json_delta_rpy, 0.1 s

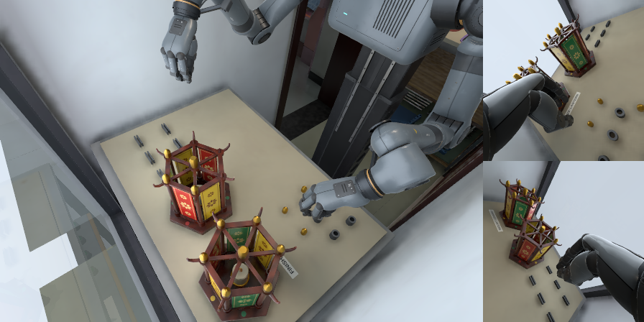R 575 -199 336, 0 1 -100, 87 50 0, 0, tips 17 41 123, 24 53 125, 6 50 124, -13 41 61. L 480 243 177, 2 -3 -100, -83 56 -3, 28, tips 17 -25 123, 26 -69 125, 6 -69 124, -13 -40 67. Base. Camera 827 353 748, -39 -47 -79, -80 60 4

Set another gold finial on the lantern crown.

{"left": {"position": {"x": -1.3, "y": 0.0, "z": -20.5}}}
